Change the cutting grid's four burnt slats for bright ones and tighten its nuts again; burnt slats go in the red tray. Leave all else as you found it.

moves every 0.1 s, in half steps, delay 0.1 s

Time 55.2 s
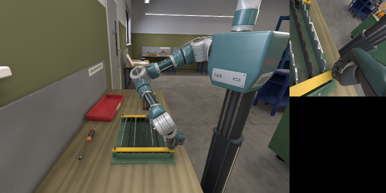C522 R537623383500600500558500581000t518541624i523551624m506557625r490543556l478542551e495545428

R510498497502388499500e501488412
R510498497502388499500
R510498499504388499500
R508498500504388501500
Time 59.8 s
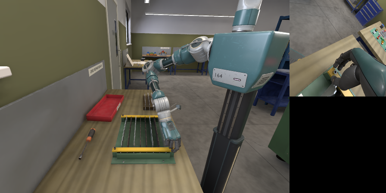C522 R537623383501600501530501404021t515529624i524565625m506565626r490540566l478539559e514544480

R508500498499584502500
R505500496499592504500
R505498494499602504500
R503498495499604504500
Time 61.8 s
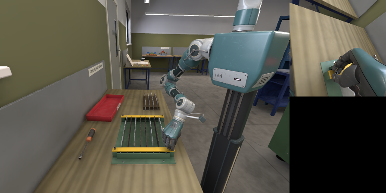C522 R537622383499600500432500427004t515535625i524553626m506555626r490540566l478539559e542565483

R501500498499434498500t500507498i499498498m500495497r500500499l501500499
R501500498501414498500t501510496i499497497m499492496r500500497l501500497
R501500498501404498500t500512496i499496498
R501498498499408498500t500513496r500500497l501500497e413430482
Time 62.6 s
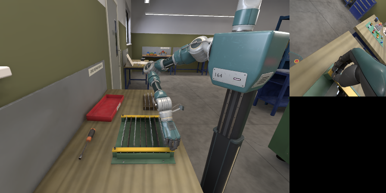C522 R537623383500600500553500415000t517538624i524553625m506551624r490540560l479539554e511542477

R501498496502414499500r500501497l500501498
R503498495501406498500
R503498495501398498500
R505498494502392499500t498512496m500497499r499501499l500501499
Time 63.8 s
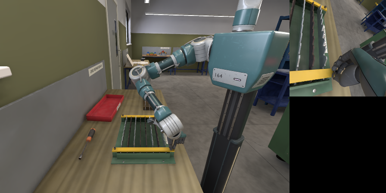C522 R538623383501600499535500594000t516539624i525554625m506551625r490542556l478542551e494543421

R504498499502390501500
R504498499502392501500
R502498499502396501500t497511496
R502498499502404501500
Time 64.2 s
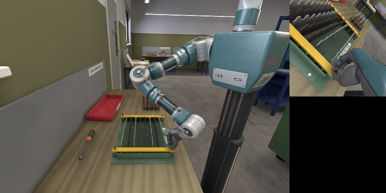C522 R538623383501600500457501590000t516538624i525554625m506551625r490542556l478542551e496540407

R501498498502416501500
R501498498502440501500
R501498498501472502500
hold
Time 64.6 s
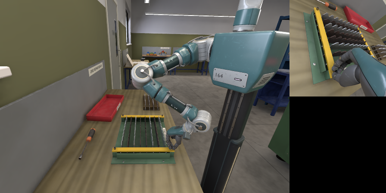C522 R539623383500600501421500562000t515538624i524553625m506552625r490542556l478542551e497537400

hold
Rt498509497i498495498m500497498
Rt499503499i499498499m500499499
Rt500499500i500501500m500501500
R503498495498504501500t500499500i500501500m500501500
R503498497498506501500t500499500i500502500m500502500
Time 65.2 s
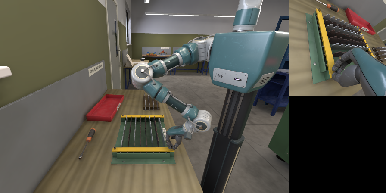C522 R538623383500600501421499562002t515536624i524554625m506552625r490542556l478542551e497537400

R503498497500512500500t500498500i500503500m500503500
R501500498500540500500t500495500i500506500m500508500r500499501l500499501
R501500498498570501500t500493500i500508500m500513500r500497503
R502500499498590501500t500495500m500512500r500499506l500499504
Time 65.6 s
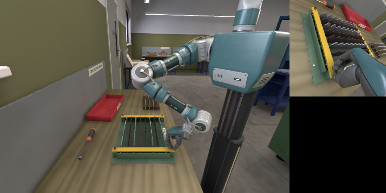C522 R538623383500600500436499577011t515533624i524559625m506559625r490542557l478542551e496539404

R502500501498602501500m500505500r500499505l501497505
R502500501498608501500t500499500m500499500l501498505
R502500501498608501500i499501500r500500502l501499504e492512571
R502500499498608501500r500500502
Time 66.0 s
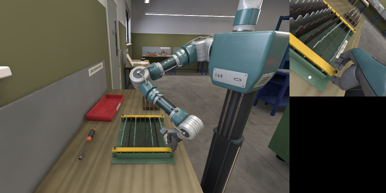C522 R538623383500600501507499600020t515529624i524564625m506566625r490540562l478539557e495543417

R502498499498608501500r500500502
R502498499496606501500r500500502l500500501
R502500501496606501500r500500502
R502500501498608501500e511496599
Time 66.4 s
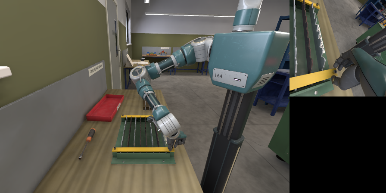C522 R538623383500600500577500564021t515529624i523565625m506565625r490540565l479539559e495545437

R502500499498608501500
R504500499498606501500
R504500501498606501500
R504500501497606503500
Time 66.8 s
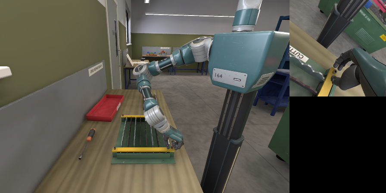C522 R537623383500600501598500478021t515529624i523565625m506565625r490540566l478539559e500544458

R504500499497606503500e536480587
R506500498499598502500
R508500498498586501500
R508498498496580501500
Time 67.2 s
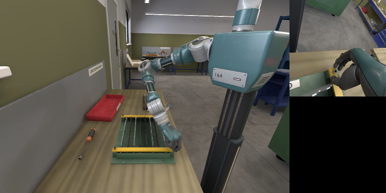C522 R537623383501600501558501418021t515529624i523565625m506565625r490540566l478539559e508541474

R508498498497578503500
R508500498499580502500
R506500498501582502500
R506500498501588502500
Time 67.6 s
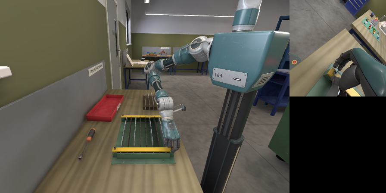C522 R537622383501600501509501400021t515529624i523565625m506565625r490540566l478539559e520548483

R505500496499598504500
R503498497497604505500
R503498497499602504500
R503498497499594504500
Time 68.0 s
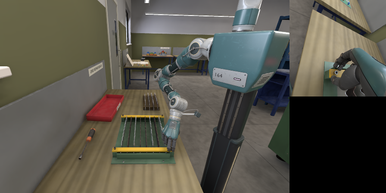C522 R537622383501600500433501426021t515529624i523565625m506565625r490540566l478539559e539564483

R501500496501584502500
R501500498501562502500
R504500499501530502500
hold
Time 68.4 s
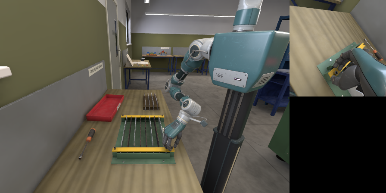C522 R537622383500600499407500463021t515529624i523565625m506565625r490540566l478539559e553575476

hold
hold
R501500498502504499500t500504500i500497500m500496500
R501500498502510499500e502506493
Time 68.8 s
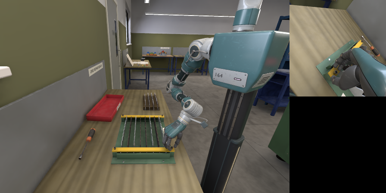C522 R537622383500600500407500464019t515530624i523564625m506564625r490540566l478539559e554576476

R502500499501510502500t500504500i500497500m500496500
R502500499501510502500t500504500i500497500m500496500
Rt500504500i500497500m500496500
R503500497500500500500t500504500i500496500m500496500
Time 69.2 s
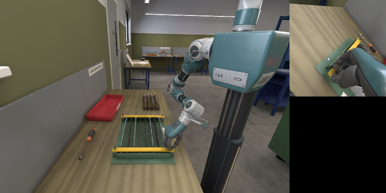C522 R537622383500600500404500471009t515535624i523560625m506558625r490540566l478539559e555577474

R501500498500496500500t500504500i500496500m500496500
R501500498500490500500t500504500i500496500m501500500
R501500498500458500500t500499500i500496500
R501500498501424498500i500496501m500501500
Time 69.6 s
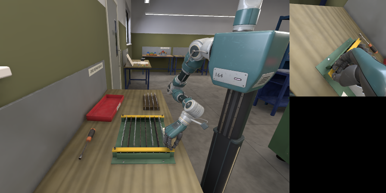C522 R537622383500600500407500464005t515537625i523556625m506558626r490540566l478539559e551574477

R500500500501404498500i500496500e396412552
R500498500499396498500t500505499i500500499m500498499
R500498500499394498500t500511497i499498498m500496498r500500498l501500499
R501498498501394498500t501516495i499496498m500494497r500500497l501500497
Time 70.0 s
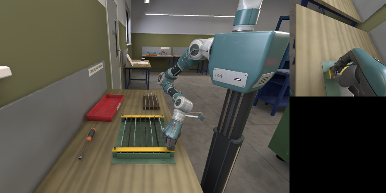C522 R537622383500600501455501411004t516536625i523553625m506557625r490540566l478539559e530556485

R499498496501402498500t500516494i499495498m499494497r500500497
R499496496499412496500t500514495r500500497l501500497
R499496496497418497500t498514495r500500497
R498496494498418499500m500495498r500500497l500501498
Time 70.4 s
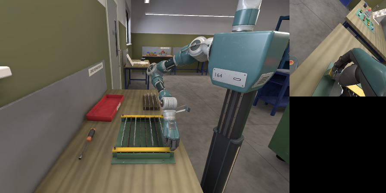C522 R538623383500600501524501403000t518539624i523552625m506556624r490540562l479539556e514544480

R498496494500416500500t497512495r500500497l500500498
R498498494500416500500
R500498494501408498500t495511496r500501497l500501498
R502496491501398498500e457504417
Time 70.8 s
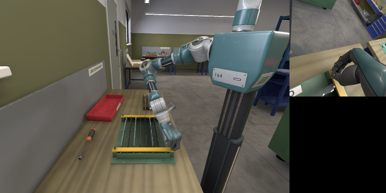C522 R538623384499600501576501435000t520541623i523551624m506555624r490540559l479539553e504541468

R502496493501392498500e459508406
R504496493501390498500
R504496493501390498500t493511496r500501499l500501499
R507496494502390499500e477504394
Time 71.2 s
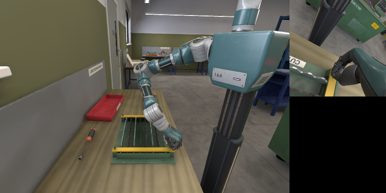C522 R537623384500600500600500508000t519540624i523551624m506555624r490541557l479541552e496543447

R507496494502390499500e481498393
R507498494502390499500t492511496i499497499r499502499e488496397
R507498496502390499500e496494403
R507496496502390499500e500492410
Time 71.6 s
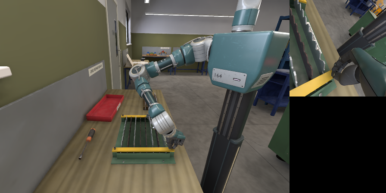C522 R537623383500600500555500584000t518541624i523551624m506556625r490543556l478541551e494542426

R508498498504390499500e503490413
R508498500504388499500e507488419
R508498500502388499500e507482427
R506498500502390499500t492510495i500498499m500493497
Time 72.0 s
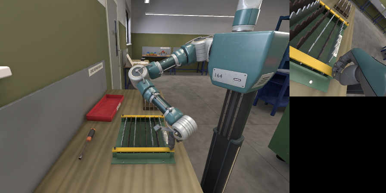C522 R538623383500600500477501597000t518541624i523551624m506557625r490543556l478541551e495540409

R507498502502398501500
R505498503502410501500
R505498503502436501500i499500500
R505498503502470501500
